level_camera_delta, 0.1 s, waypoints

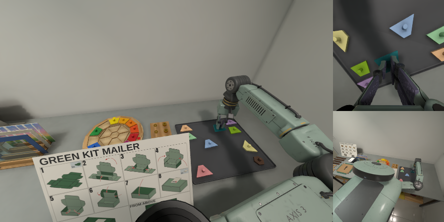R 297 472 448, 1 100 0, -97 1 26, 10. Base. Camera 1349, 0 64 77, 100 0 0

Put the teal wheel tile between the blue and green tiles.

R410480490500535501490 B500500500
